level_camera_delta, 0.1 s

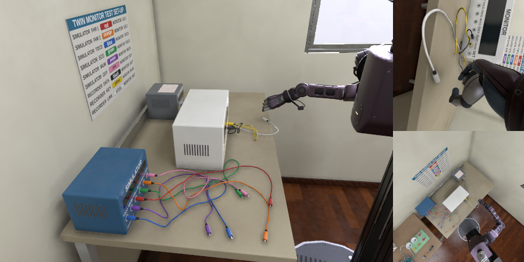R 335 605 1260, -38 66 65, -86 0 -51, 12, tips 15 22 90, 15 57 92, 5 36 62, -8 34 55, -18 33 50. Base. Camera 666, -2 49 87, 100 4 0

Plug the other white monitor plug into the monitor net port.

R499525497500500500499t500500500i500500500m500500500r500500500l500500499 B500500500
